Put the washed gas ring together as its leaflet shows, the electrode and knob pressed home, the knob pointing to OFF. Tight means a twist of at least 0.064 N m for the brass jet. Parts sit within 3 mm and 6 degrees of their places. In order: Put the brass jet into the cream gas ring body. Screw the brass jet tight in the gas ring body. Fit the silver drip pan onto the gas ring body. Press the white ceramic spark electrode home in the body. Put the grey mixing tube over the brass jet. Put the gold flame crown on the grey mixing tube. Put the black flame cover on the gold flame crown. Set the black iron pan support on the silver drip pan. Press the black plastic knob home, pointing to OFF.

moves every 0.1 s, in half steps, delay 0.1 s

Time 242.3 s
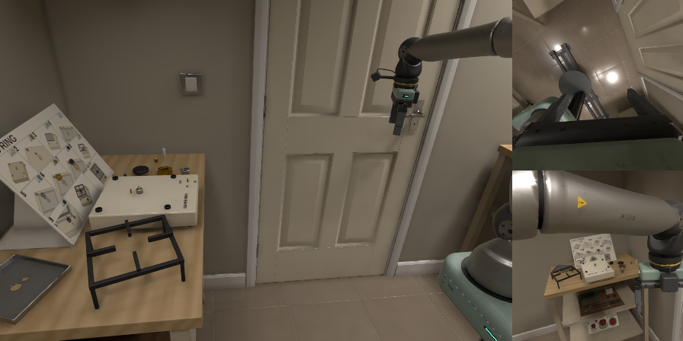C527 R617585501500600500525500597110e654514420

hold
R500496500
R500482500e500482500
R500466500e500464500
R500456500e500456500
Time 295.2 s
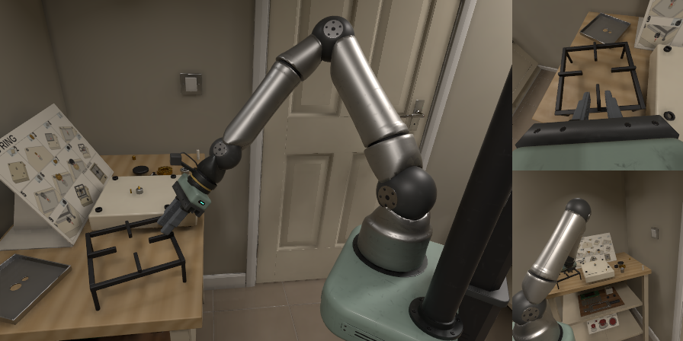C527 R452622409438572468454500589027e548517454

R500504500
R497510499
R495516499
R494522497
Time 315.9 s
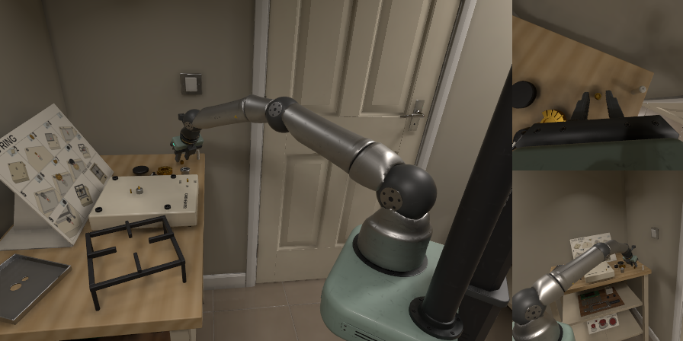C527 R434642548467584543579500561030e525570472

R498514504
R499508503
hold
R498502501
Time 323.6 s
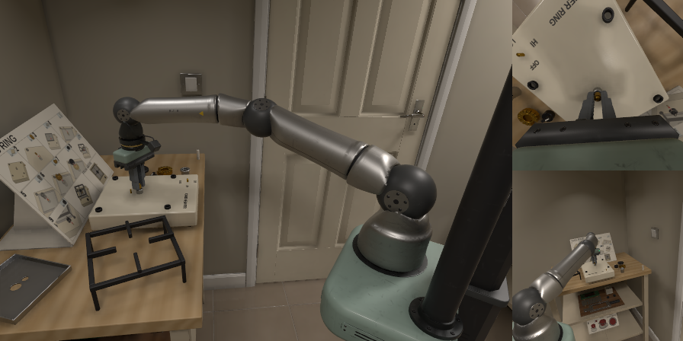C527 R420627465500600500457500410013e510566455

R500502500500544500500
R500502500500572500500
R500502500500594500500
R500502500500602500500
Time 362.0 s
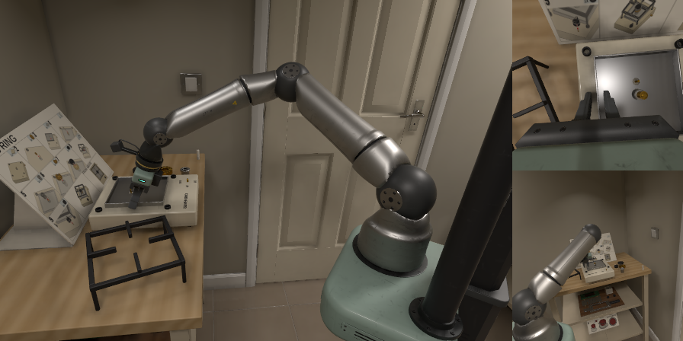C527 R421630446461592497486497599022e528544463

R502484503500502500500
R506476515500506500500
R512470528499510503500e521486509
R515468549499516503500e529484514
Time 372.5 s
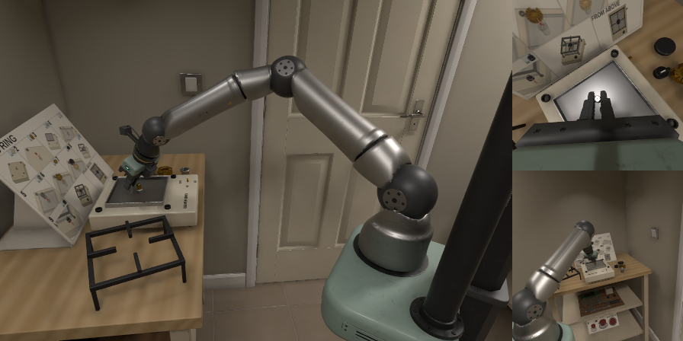C527 R412626465449584521538500593010e524540456

R500516500
R500510500
R500504500
hold
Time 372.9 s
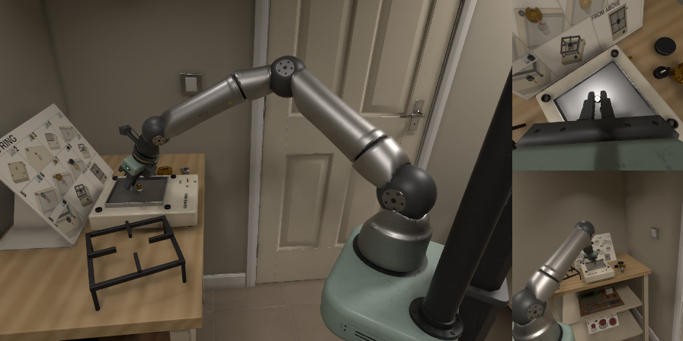C527 R412626465450584521538500593010e524540457

hold
R500502500
hold
R500500500
R500498500
hold
hold
R500496500
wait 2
R500498500500500500512
R500500500
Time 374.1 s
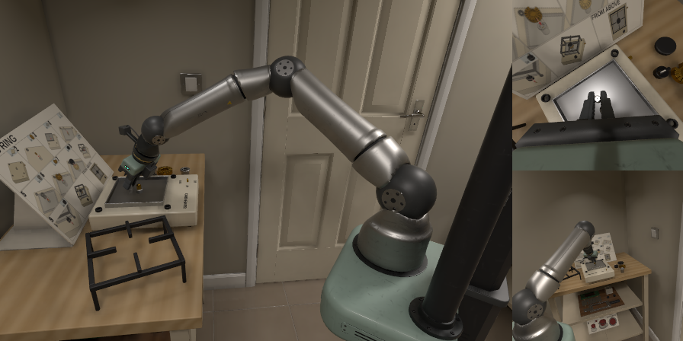C527 R412626465450584520538500593021e524540457

hold
hold
hold
hold
R502496499
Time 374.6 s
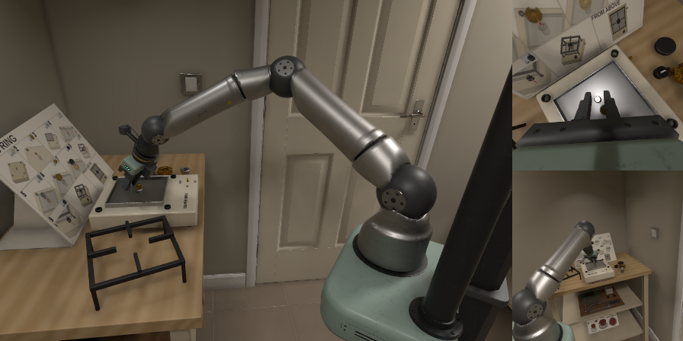C527 R412626465450584520538500593022e524540457

R503488498
R505478497
R508472498
R513462502499502498500
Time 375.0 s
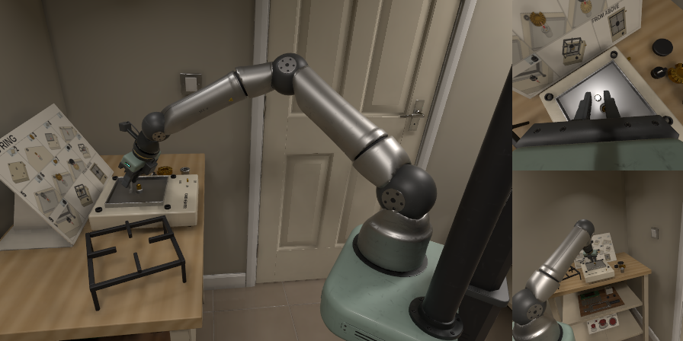C527 R413622465450584521538500593022e526537456

R516458512499504498500
R525462532499508498500
R533470550498510497532
R541482567498512497500
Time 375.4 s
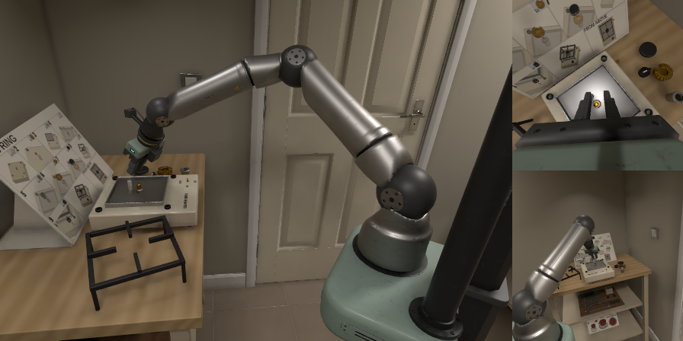C527 R419613471453585522543500590024e532533458

R544492581498514497500
R549502585497516495500
R550512587497516495500
R548522583498514497500
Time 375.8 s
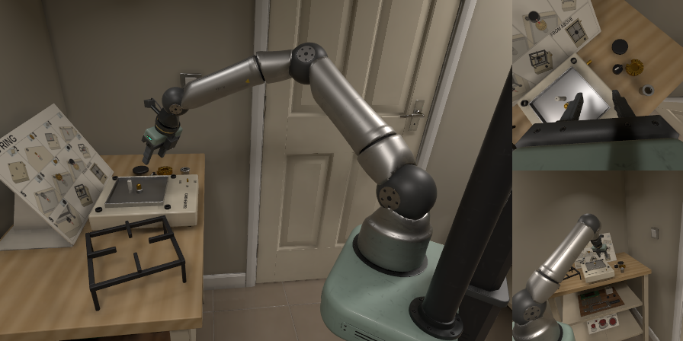C527 R429613490458587526553500585054e538533464

R547532581498514497500
R545544578498514497500
R542552573497514495500
R538552566498514497500
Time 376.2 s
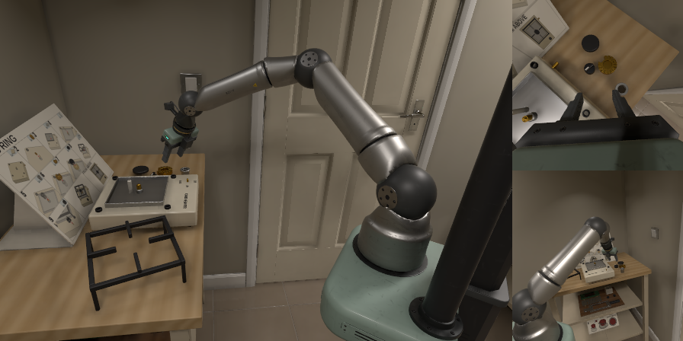C527 R439622508464589528562500579054e542538470

R529548555499512498500
R521540541499508498500
R514530529499504498500
R506520515
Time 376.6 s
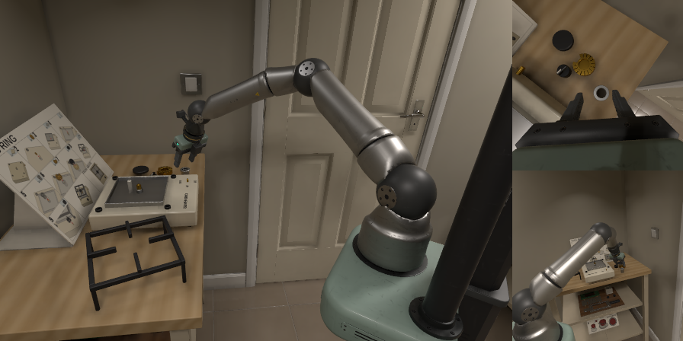C527 R444632517467590529567500574054e542544474

R500510504500502500500
hold
R500502500
hold
hold
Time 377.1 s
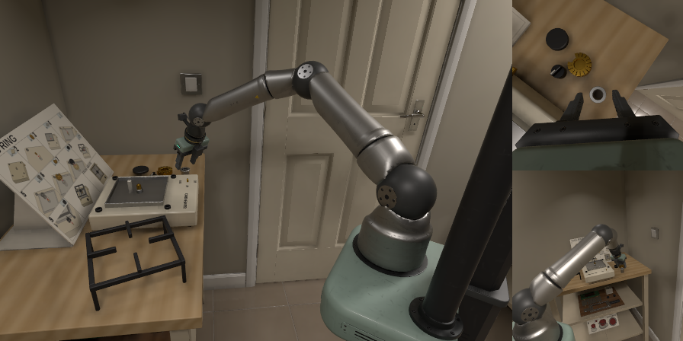C527 R444633518468590530567500574054e542545474

hold
R498504501
R498510501
R498518504
R498522504
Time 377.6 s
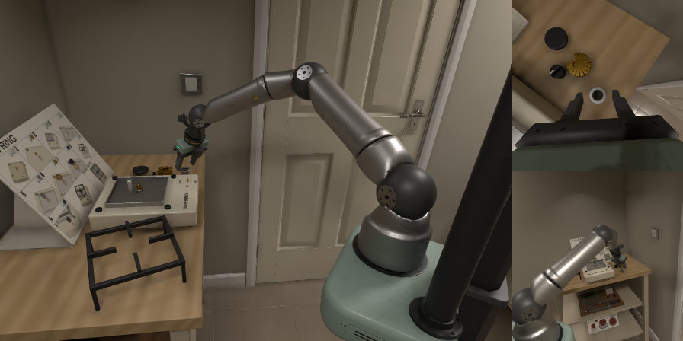C527 R443635518468590530567500574054e541546475

R496522505
R495518503
R497514502
R498508501
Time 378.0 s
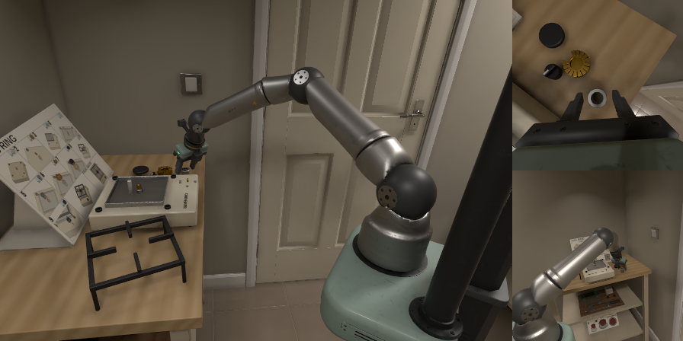C527 R443640519468590530567500574054e540549475

R500504500
hold
hold
R500500500500500500460
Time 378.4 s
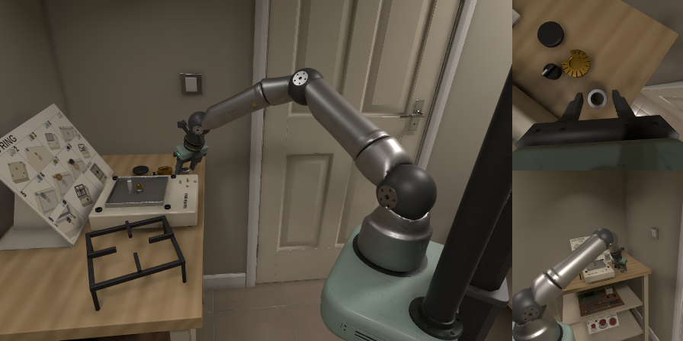C527 R443640519468590530567500574054e539549475

R500500500500500500460
R500500500500500500460
R500500500500500500490
R500500500500500500490
R500500500500500500490
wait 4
R500494500
R499488498
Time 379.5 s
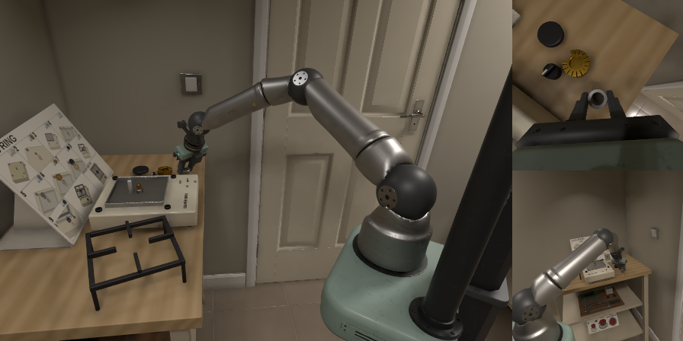C527 R443640519468590530567500574034e540549475

R496476493500498500500
R493464483500496500500
R487450470500492500500
R480440458500490500500
